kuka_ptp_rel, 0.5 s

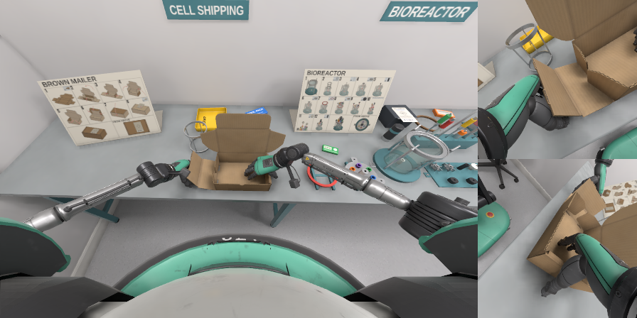R joints 32 40 -61 89 -107 50 119, 411 -103 19, 14 -7 -99, 1 100 -7, 96, tips 15 -12 123, 21 105 125, 3 117 124, -12 107 122, -28 101 104. L joints 16 57 -53 103 30 -35 52, 407 202 20, -7 -23 -97, -99 10 4, 60, tips 15 -9 124, 27 -85 126, 4 -84 125, -13 -85 122, -27 -84 111. Torso joints 373. Base. Head 0 54. Camera 80 0 639, 57 0 -82, 0 -100 0

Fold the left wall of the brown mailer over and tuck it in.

R: PTP_REL {A1 -0.04, A2 0.05, A3 0.01, A4 0.05, A5 0.01, A6 -0.03, A7 -0.01}
R: GRIP(93.9)
R: SET_thumb({thumb_x -1.0, thumb_y -0.4, thumb_z -0.5})
R: SET_middle({middle_x 1.1, middle_y -10.4, middle_z 0.6})
L: PTP_REL {A1 -4.54, A2 0.64, A3 4.05, A4 2.54, A5 -2.68, A6 6.45, A7 6.15}
L: GRIP(60.3)
L: SET_index({index_x -3.4, index_y 0.5, index_z -0.9})
SET_base({forward 0.0, left 0.2, turn_left 0.05})
